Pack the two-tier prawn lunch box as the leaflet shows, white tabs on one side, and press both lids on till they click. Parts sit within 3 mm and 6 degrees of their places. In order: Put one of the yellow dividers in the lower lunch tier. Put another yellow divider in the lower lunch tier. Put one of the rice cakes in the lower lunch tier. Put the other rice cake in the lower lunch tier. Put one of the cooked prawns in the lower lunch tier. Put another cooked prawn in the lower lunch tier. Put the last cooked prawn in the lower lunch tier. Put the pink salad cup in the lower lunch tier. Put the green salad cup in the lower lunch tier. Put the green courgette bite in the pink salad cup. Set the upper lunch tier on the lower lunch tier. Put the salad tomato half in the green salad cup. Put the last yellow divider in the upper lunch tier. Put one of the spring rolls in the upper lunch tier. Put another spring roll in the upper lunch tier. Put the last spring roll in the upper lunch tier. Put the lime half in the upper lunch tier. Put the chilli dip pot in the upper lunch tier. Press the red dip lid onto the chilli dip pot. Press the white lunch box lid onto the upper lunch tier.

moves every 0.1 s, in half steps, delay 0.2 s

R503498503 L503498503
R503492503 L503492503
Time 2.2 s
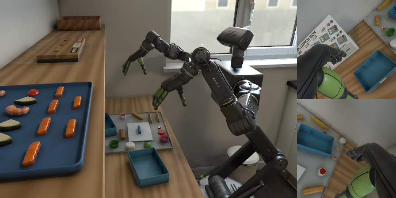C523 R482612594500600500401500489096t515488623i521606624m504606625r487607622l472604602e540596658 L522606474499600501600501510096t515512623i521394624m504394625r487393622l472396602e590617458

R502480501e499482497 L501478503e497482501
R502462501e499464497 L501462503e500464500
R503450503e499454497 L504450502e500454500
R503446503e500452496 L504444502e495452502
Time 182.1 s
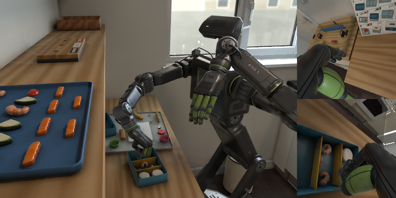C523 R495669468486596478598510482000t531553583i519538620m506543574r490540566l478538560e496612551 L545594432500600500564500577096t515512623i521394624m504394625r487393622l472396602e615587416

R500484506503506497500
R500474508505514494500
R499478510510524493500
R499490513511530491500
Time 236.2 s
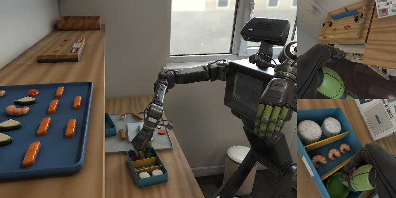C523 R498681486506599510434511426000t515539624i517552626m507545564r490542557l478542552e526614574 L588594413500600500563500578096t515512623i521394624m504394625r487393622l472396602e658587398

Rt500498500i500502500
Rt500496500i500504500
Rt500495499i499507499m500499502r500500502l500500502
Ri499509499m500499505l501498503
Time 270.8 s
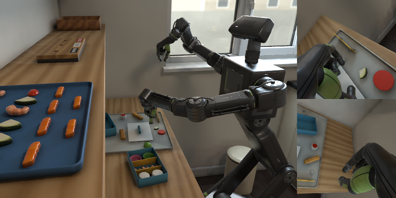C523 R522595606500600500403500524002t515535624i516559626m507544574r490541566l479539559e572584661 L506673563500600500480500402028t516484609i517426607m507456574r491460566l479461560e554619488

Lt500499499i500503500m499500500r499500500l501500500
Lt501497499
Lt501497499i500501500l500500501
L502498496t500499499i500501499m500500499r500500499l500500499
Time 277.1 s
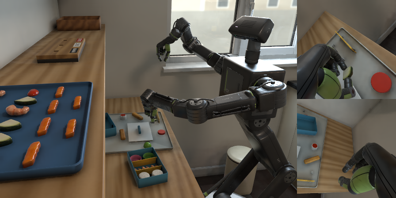C523 R522595606500600500403500524002t515535624i516559626m507544574r490541566l479539559e572584661 L505673561500600500495500400008t517470607i518438608m506456570r490459562l478460556e553618483

L446494470500464500500
L446492470499464502500
L449492472499464502500
L456496476499470502500
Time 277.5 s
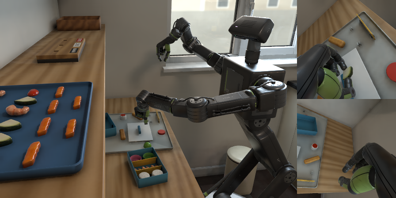C523 R522595606500600500403500524002t515535624i516559626m507544574r490541566l479539559e572584661 L492671555500600500522500402008t517470607i518438608m506456570r490459562l478460556e553616483

L467500482500478500500
L483500489500488500500
hold
hold
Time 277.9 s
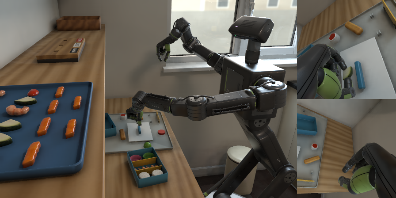C523 R522595606500600500403500524002t515535624i516559626m507544574r490541566l479539559e572584661 L485671551500600500538500408008t517470607i518438608m506456570r490459562l478460556e553615484

hold
L512516507
L517534514500502500500
L515538510
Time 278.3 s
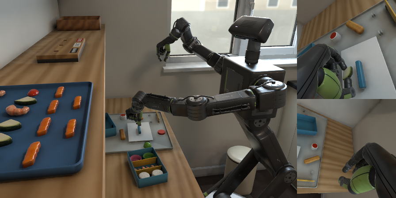C523 R522595606500600500403500524002t515535624i516559626m507544574r490541566l479539559e572584661 L485673552500600500539500408008t517470607i518438608m506456570r490459562l478460556e553616484

L506528501
L504518497
L503510499
L503504499
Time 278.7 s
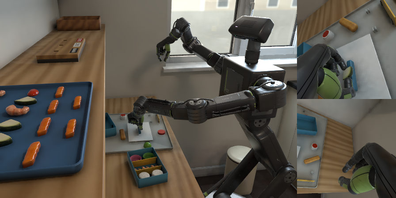C523 R522595606500600500403500524002t515535624i516559626m507544574r490541566l479539559e572584661 L486680553500600500538500407008t517470607i518438608m506456570r490459562l478460556e554620486

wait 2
Li500501500
Li500501500
Lt500502500i500498500
Lt500505501i500495500
Lt499508501i499491499m500500501r500500501l500500501
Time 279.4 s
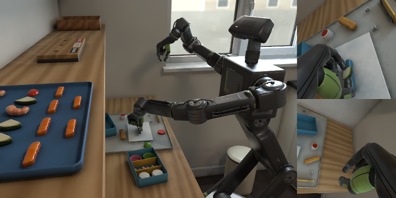C523 R522595606500600500403500524002t515535624i516559626m507544574r490541566l479539559e572584661 L486681553500600500538500407009t517471607i518438608m506456570r490459562l478460556e554620486

Lt500505500i499492500m500500503r500500502l500500502
Lt500502499i499495500m500500503
Lt500500499i500499500m500500503r500500502
Ll501500501
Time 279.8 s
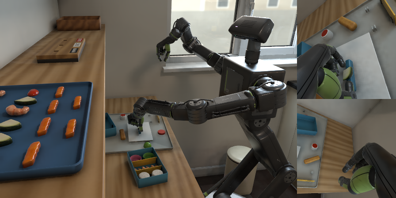C523 R522595606500600500403500524002t515535624i516559625m507544574r490541566l479539559e572584661 L486681553500600500538500407020t517477607i517429608m506456572r490459563l478460558e554620487

L504498497r500500502
Lr500501501
Ll500500501
Li500501500
L504486497
L504464497e494476494
L503448499e493466492
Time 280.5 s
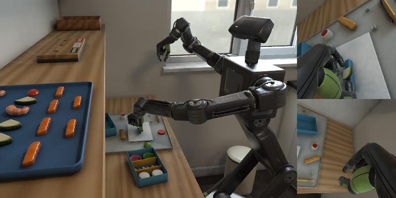C523 R522595606500600500403500524002t515535624i516559625m507544574r490541566l479539559e572584661 L487680553500600500538500407019t517477606i517429607m506456574r490460566l479461559e554620486

L504446497
L504458497
hold
L503494499
